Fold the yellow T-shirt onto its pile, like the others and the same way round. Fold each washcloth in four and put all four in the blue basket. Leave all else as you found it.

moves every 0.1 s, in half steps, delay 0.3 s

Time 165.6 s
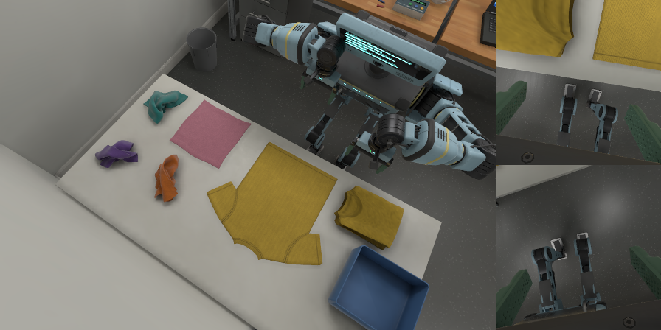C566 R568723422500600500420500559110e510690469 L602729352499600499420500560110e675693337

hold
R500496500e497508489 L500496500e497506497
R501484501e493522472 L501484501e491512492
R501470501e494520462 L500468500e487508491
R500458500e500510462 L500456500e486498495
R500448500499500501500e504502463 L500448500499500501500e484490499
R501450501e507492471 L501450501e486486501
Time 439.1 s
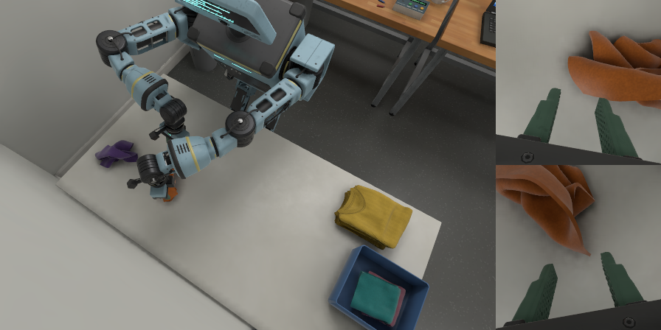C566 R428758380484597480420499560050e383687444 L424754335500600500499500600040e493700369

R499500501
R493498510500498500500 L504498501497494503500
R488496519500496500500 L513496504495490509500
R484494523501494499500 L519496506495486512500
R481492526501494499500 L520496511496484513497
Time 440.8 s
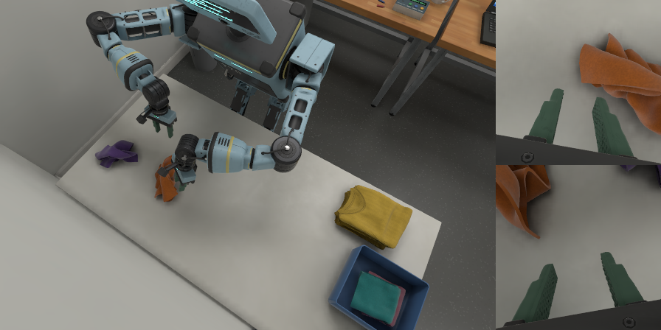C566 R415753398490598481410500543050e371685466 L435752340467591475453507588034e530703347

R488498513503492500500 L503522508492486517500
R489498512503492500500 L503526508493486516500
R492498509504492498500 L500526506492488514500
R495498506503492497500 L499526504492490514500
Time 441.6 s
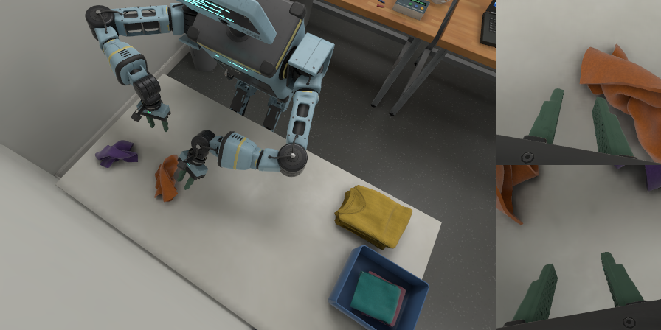C566 R410752403495599485405500530050e368685474 L436760344453577456435503576034e536713346

L499512501496496504500
hold
L500500500
hold
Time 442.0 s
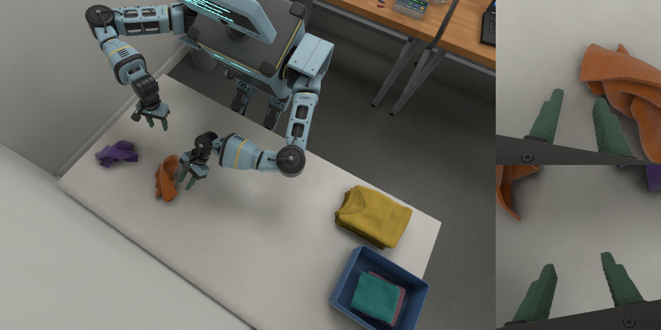C566 R409752404496599486404500526050e368686475 L436765344450571451430500571034e536718347

hold
hold
L496506496
L491510489
L488512483
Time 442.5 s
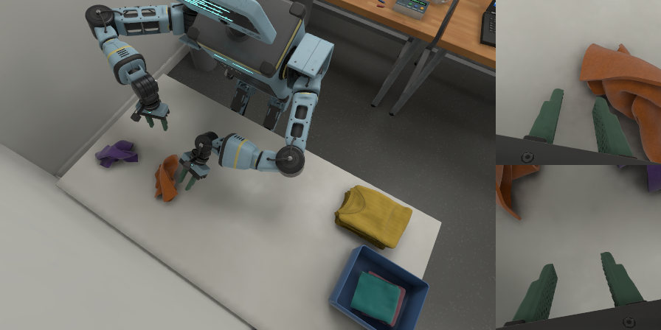C566 R409752404496599486404500526050e368686475 L436765344450571450429500571034e536719348

L484512482501500501500
L482510481
L482506478
L481504479
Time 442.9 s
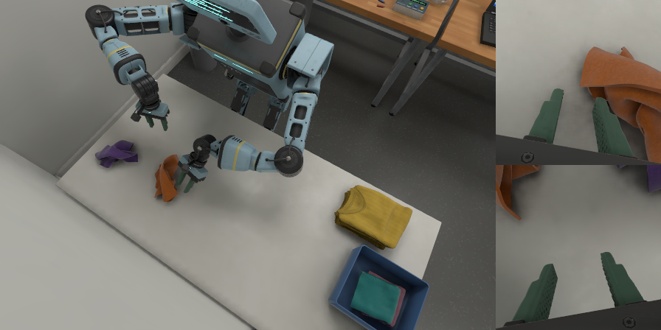C566 R409752404496599486404500526050e368686475 L433767342450571450429500571034e535719348

L480502481
L482500484
L487498485e489492500
Re503494497
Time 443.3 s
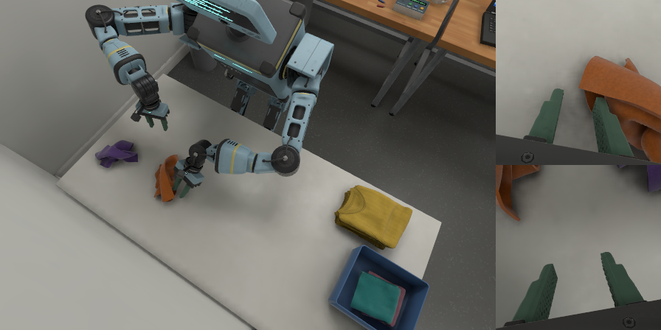C566 R409752404496599486404500526050e368686475 L429769337450571450429500571034e532720349

L499500499
hold
hold
hold
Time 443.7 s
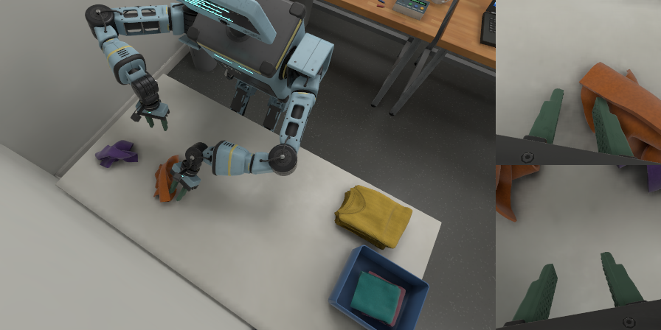C566 R409752404496599486404500526050e368685475 L427768335450571450429500571034e530719349

hold
L500500500500500500482
hold
hold
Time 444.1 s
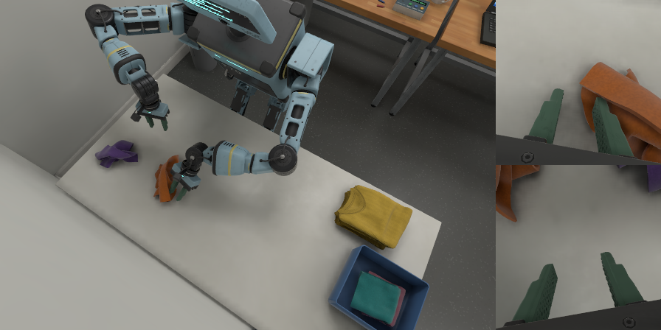C566 R409752404496599486404500526050e368685475 L427769335450571450429500571034e530719349

hold
L500500500500500500484
hold
hold
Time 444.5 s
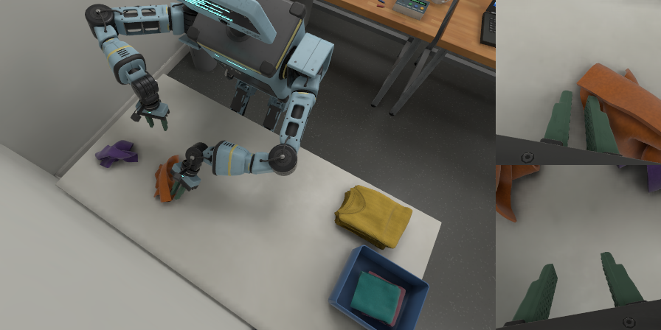C566 R409752404496599486404500526050e368685475 L427769335450571450429500571016e530719349

hold
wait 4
L506500505
L512500511
L516500512
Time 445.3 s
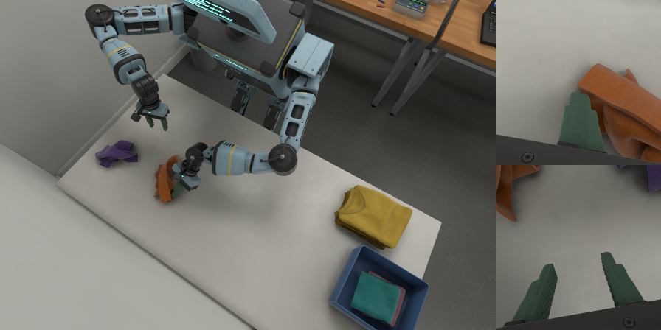C566 R409752404496599486404500526050e368685475 L427769335450571450429500571000e530719349

L517498514500500500510
L519498512500500500507
L517498514499502499505
L516498512496508493500
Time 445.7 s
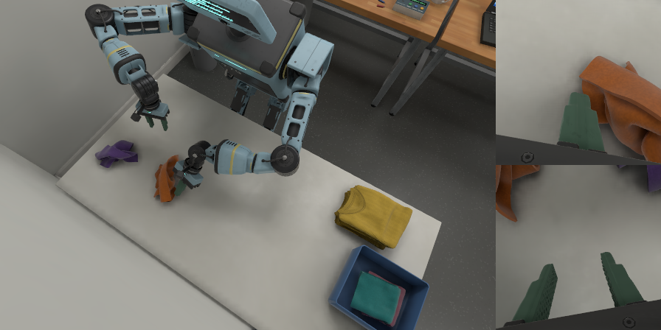C566 R409752404496599486404500526050e368685475 L430768337450571450429500571000e532720349

L513496509490514488506
L512494508485520486500
L512494508482524484507e503474491
L510492507482526481500
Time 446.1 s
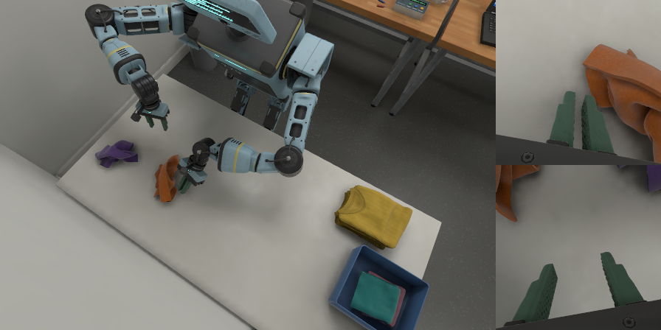C566 R409752404496599486404500526050e368685475 L433768340450571450432504574015e535719348

L509490505482526481505
L507488504484524482500
L507488504485522484505
L506488503485520486500
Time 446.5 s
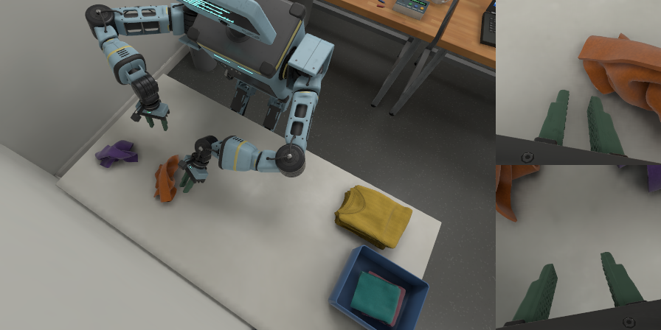C566 R409752404496599486404500526050e368685475 L436766342450571450448522583027e535714346

L504490501487518488504
L501490501490516488500
L500492500493514490500
L499496501496508496500
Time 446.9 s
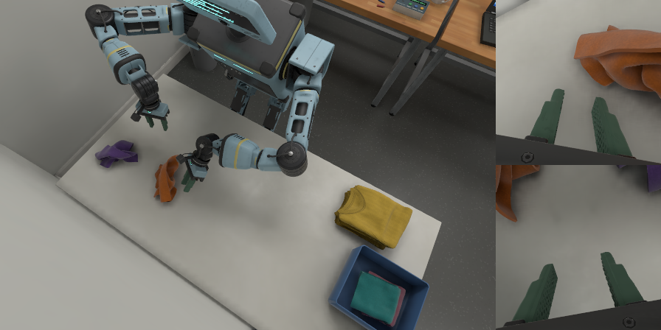C566 R409752404496599486404500526050e368685475 L437764342450571450466537586036e536709345

L500498500
hold
hold
L497496500496502502500
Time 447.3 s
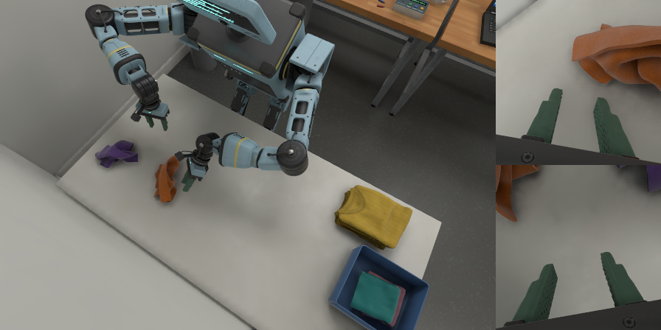C566 R409752404496599486404500526050e368685475 L437762343450571450475543587036e536707345

L493492502490504502497e493492502
L490492502489504503500
L489492500487504505500
L487496499486506503500
L484494496483506503500
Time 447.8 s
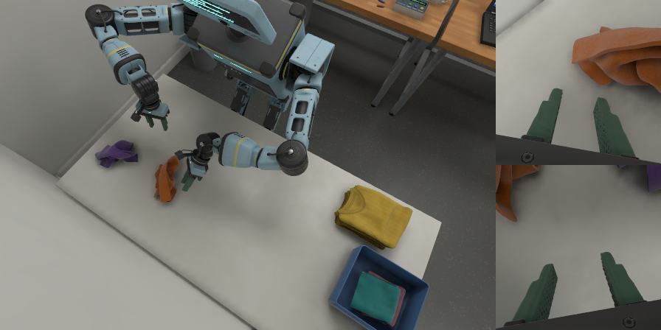C566 R409752404496599486404500526050e368685475 L437761343449569449476546585033e535706345

L484496493486506503500
L486498492489504503500
L485504489
L487508488
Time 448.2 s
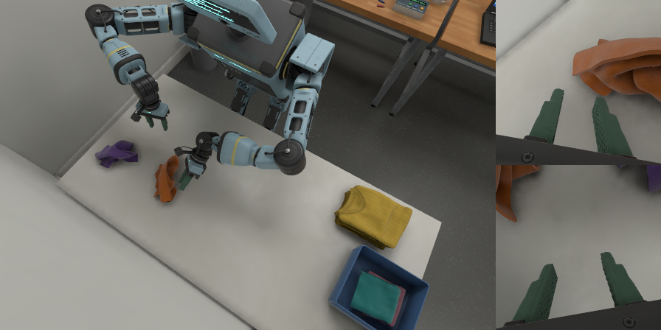C566 R409752404496599486404500526050e368685475 L434760342445561444478554581033e533707346

L484512485
L482514484
L484516482e489504503
L485516484e489504503
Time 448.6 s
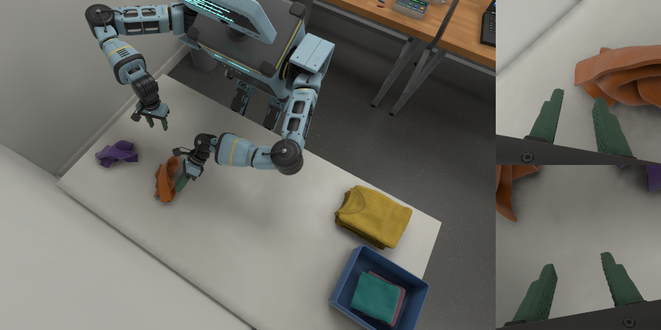C566 R409752404496599486404500526050e368685475 L430761340443558442478558578033e531708347

L487516485e490506505
L490514488
L494508492
hold
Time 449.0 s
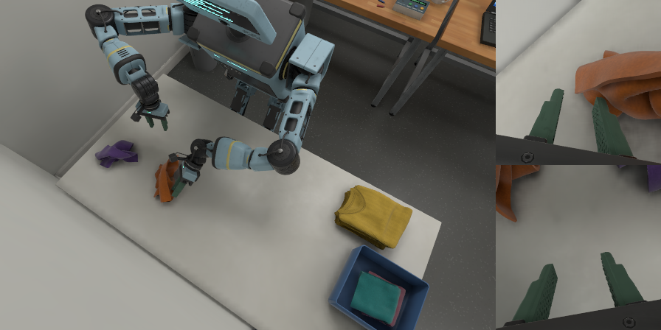C566 R409752404496599486404500526050e368685475 L427764336443558442478558578033e529709347

hold
hold
L498502496499502501500
L496504493
